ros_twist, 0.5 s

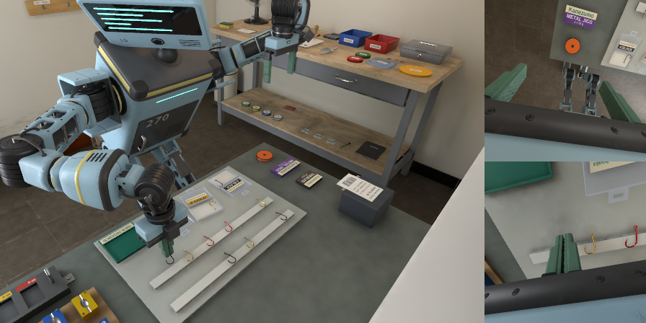R 557 -338 45, 0 1 -100, -1 100 1, 1. L 429 227 317, 0 0 -100, 0 -100 0, 110. Base. Camera 1045 -602 687, -56 60 -57, 72 69 2

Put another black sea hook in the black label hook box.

right_twist: {linear: {x: -0.120, y: 0.247, z: 0.000}, angular: {x: 0.00, y: 0.01, z: 0.12}}
right_gripper: {position: 0.000}
left_twist: {linear: {x: 0.000, y: 0.000, z: 0.000}, angular: {x: 0.00, y: 0.00, z: 0.00}}
left_gripper: {position: 0.110}
cmd_vel: {linear: {x: 0.000, y: 0.000}, angular: {z: 0.000}}
